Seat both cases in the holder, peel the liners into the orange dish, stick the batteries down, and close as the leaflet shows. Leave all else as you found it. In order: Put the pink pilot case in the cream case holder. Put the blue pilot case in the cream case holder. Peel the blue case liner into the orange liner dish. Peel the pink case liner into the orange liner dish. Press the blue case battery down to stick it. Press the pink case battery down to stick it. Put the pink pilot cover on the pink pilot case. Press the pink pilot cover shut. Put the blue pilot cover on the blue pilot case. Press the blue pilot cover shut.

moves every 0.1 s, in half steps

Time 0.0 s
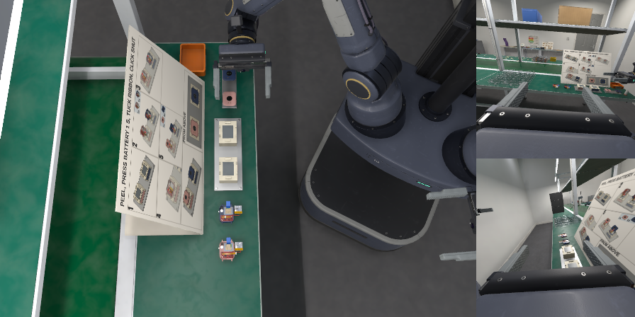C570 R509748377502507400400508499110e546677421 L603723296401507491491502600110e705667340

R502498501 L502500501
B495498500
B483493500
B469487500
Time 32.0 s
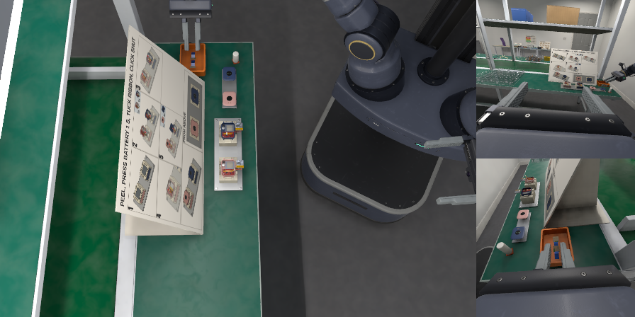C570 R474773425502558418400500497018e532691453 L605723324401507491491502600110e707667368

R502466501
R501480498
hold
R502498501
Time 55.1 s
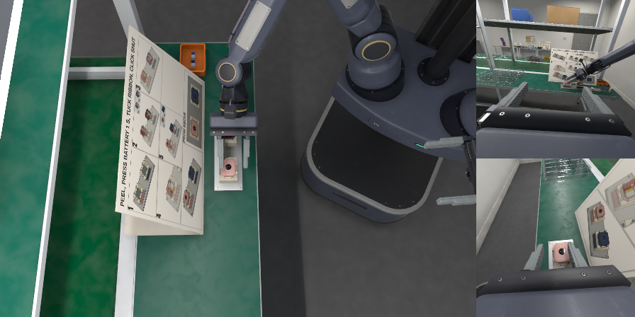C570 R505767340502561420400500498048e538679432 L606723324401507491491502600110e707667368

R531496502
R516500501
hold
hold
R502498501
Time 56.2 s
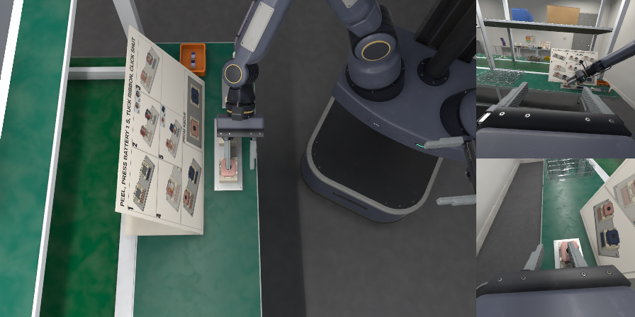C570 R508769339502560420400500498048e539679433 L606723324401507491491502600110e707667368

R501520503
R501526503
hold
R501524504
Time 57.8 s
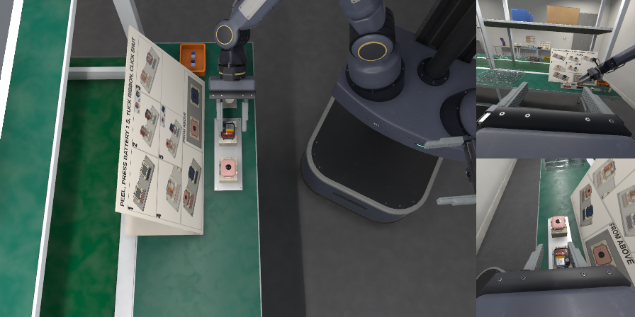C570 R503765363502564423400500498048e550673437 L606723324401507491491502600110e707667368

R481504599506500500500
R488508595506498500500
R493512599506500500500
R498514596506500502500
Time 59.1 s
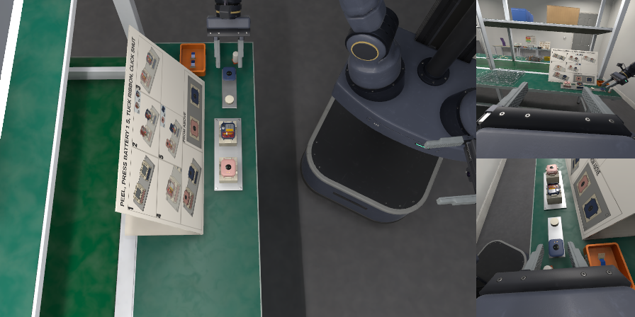C570 R500772412502571429400500497048e550673441 L606723324401507491491502600110e707667368

hold
hold
R501498498
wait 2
R502498501
hold
R503500499
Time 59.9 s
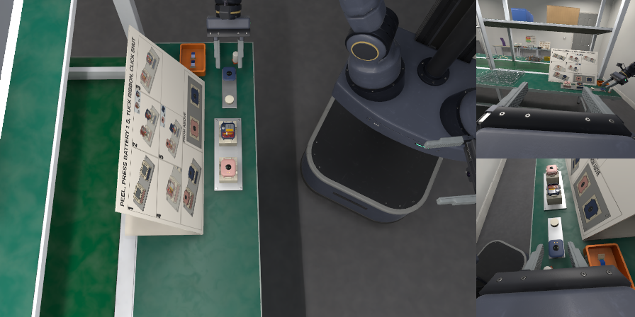C570 R500772412502571429400500497048e550673441 L606723324401507491491502600110e707667368

R502510492
R501518484
R501520485e491508510
R502516492
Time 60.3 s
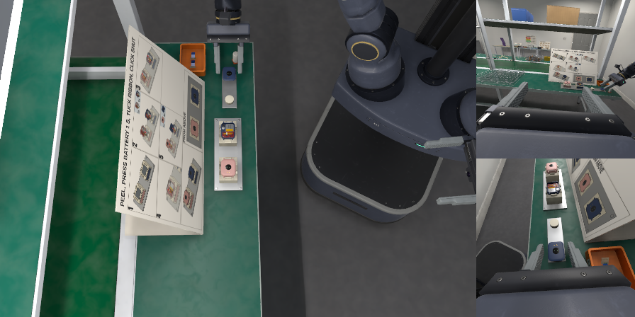C570 R500775409502571429400500497048e548675442 L606723324401507491491502600110e707667368

R503508499
hold
hold
R502500501500500500483
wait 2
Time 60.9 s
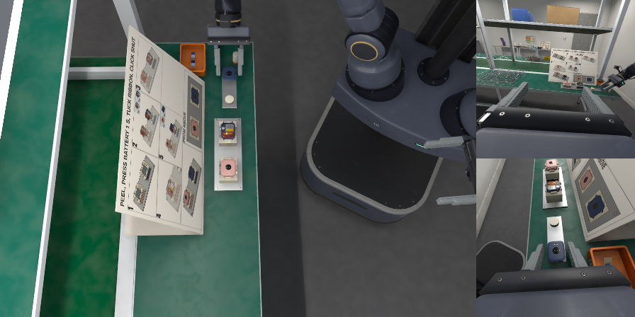C570 R500777409502571429400500497048e548675443 L606723324401507491491502600110e707667368

hold
hold
hold
R500494500
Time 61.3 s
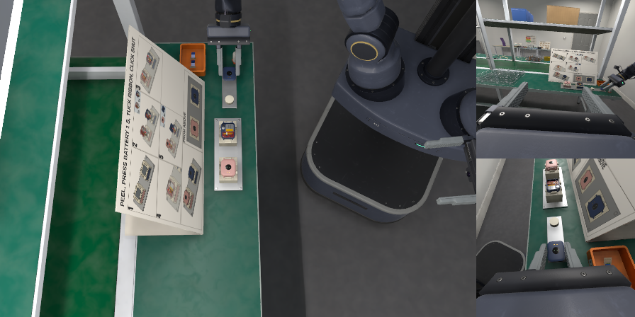C570 R500777409502571429400500497035e548675443 L606723324401507491491502600110e707667368

R501478498500500500494
R502462494
R501454477
R502456454
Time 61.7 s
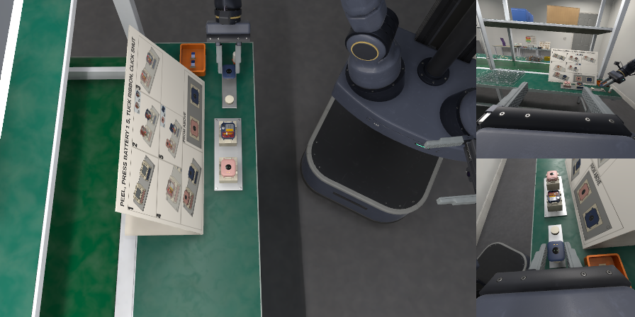C570 R500769405502571430400500497035e552672440 L606723324401507491491502600110e707667368

R502472429
R502492410
R501500406
R501500414
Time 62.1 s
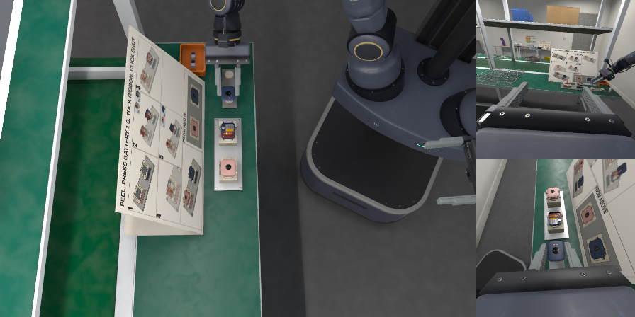C570 R500767386503571429400501497035e554671438 L606723324401507491491502600110e707667368

R501498431
R502498454
R502498480
R502500494
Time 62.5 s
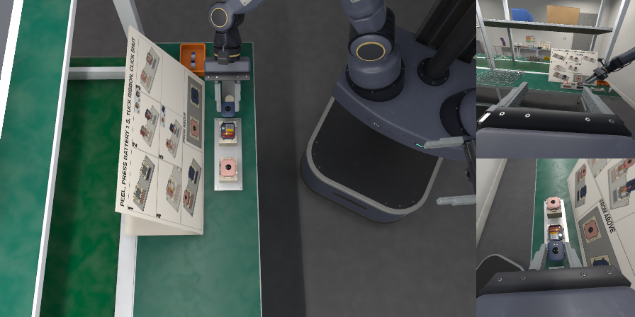C570 R500767377502571429400500497035e552672437 L606723324401507491491502600110e707667368

hold
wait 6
R501498503
hold
hold
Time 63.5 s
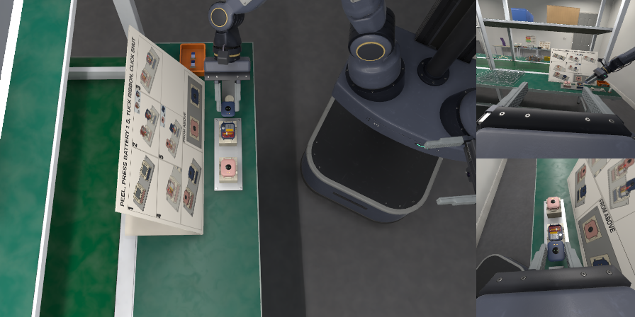C570 R500767378502571429400500497035e552672437 L606723324401507491491502600110e707667368

hold
R503500484
R502502467
R503504457
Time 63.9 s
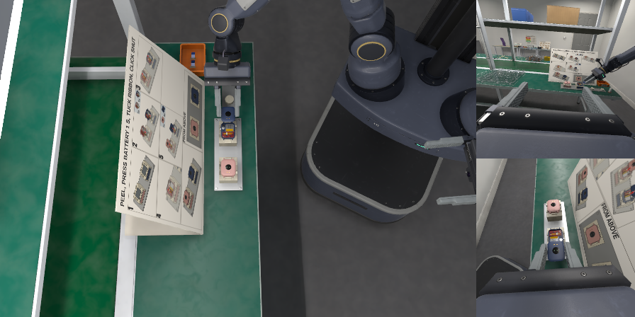C570 R500768373502571429400500497035e551672437 L606723324401507491491502600110e707667368

R502502454
R502502461
R502502469
R501506484
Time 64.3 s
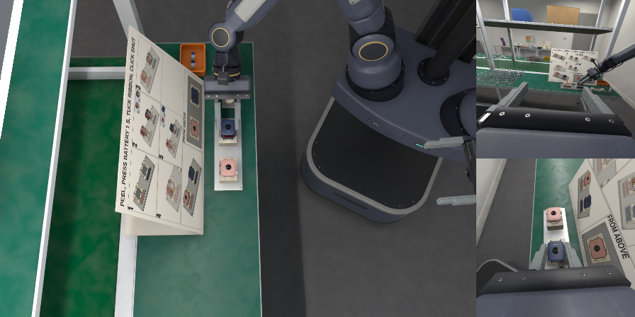C570 R500769365502571429400500497035e548674436 L606723324401507491491502600110e707667368

R502510494
hold
R502500501
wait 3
R502498501500500500513
hold
hold
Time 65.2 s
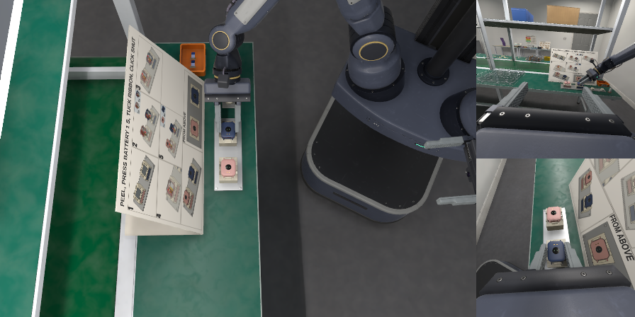C570 R500770364502571429400500497035e547674436 L606723324401507491491502600110e707667368

hold
hold
hold
R501494503498500499500
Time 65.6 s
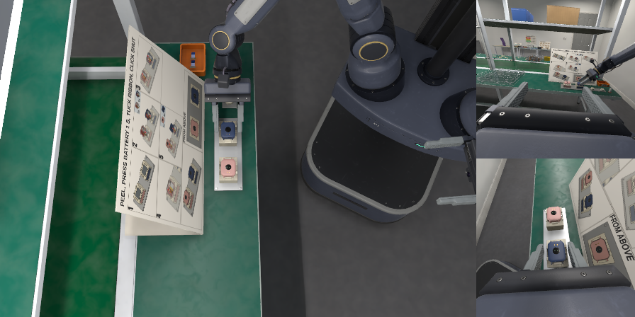C570 R500770364502571429400500497048e547674436 L606723324401507491491502600110e707667368

R503484503494500500500
R512482502489500501500
R529488501485500501500
R535496503485500501500
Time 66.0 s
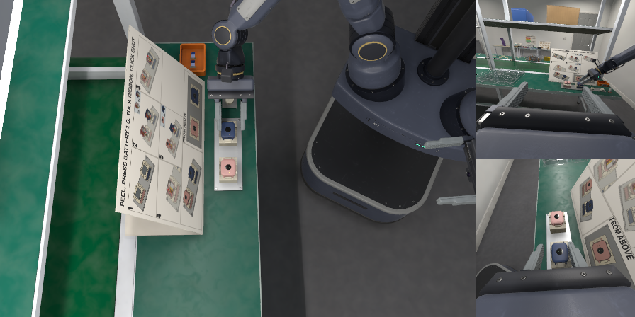C570 R503767365502565424400500497048e549673437 L606723324401507491491502600110e707667368

R531498502487500500500
R519498500492500499500
R508498501
hold
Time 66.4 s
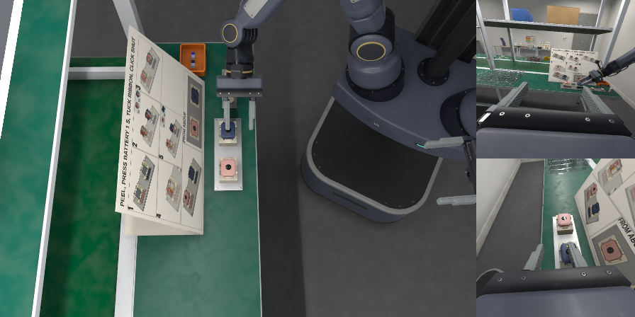C570 R507767365502560420400500497048e550672437 L606723324401507491491502600110e707667368

hold
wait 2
R502506501
R502512501
R502516501e484510510
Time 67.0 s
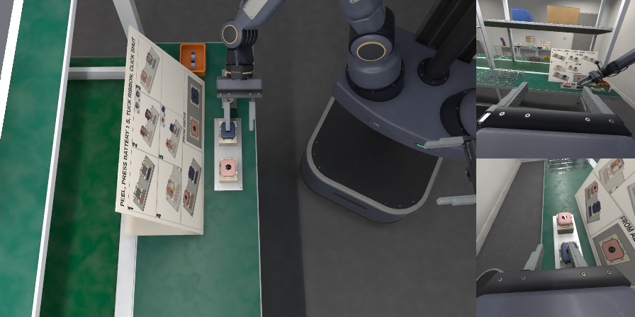C570 R507769365502560420400500497048e549673437 L606723324401507491491502600110e707667368

R502516501
R501520504
R501524503
R501524503
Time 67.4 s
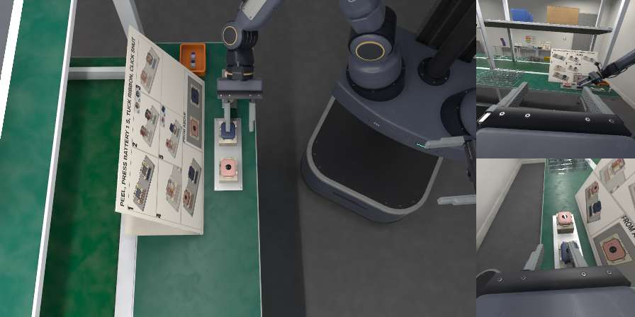C570 R507770365501559419400497497048e547674439 L606723324401507491491502600110e707667368

hold
hold
hold
hold
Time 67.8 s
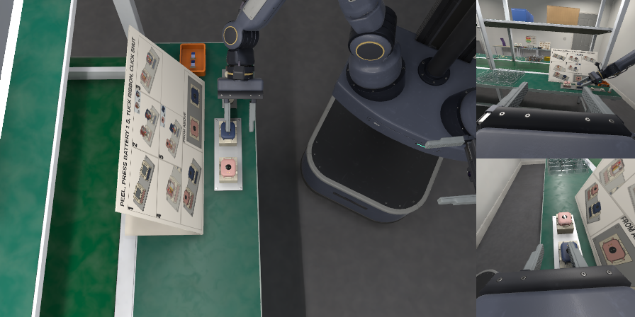C570 R507770365501558419400496497048e547675439 L606723324401507491491502600110e707667368

R501506503507502492540
R503488505507502492540
R506472514504502495540
R511460531501504498540
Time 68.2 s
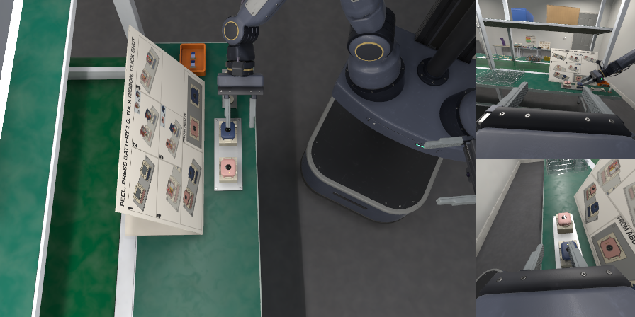C570 R508766367501560420400499498055e551672438 L605723324401507491491502600110e707667368

R525458554498504499540
R535458572496506499528
R541456581496508499500
R540456578498506499500
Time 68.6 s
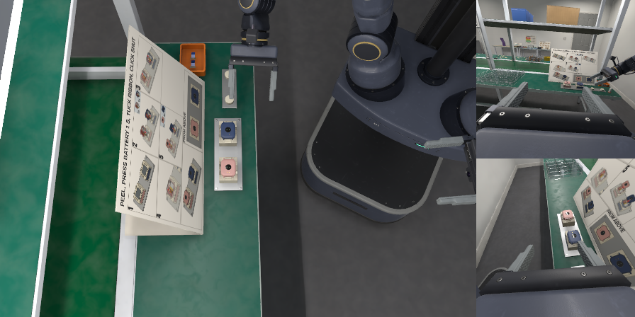C570 R515757383497558419400500504090e568665435 L606723324401507491491502600110e707667368

R532466559498504499500
R522478541498504499500
R512490521
R504496508
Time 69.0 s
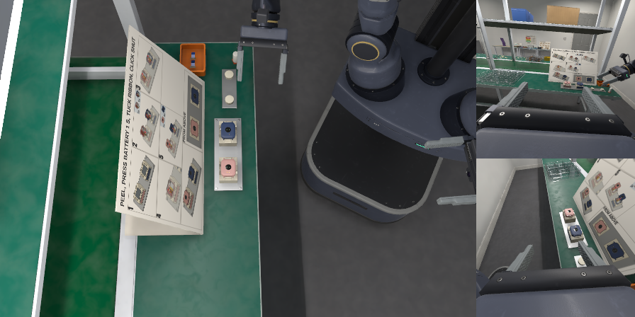C570 R519752390495558419400500506090e577663431 L606723324401507491491502600110e707667368

hold
hold
hold
hold
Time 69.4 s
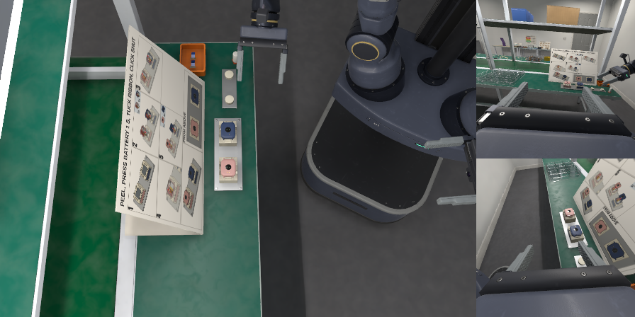C570 R519752390495558419400500506090e576663431 L606723324401507491491502600110e707667368

hold
hold
hold
hold
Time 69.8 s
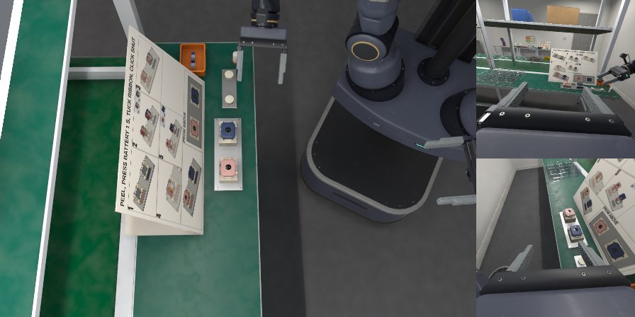C570 R519752390495558419400500506090e576663431 L606723324401507491491502600110e707667368

done
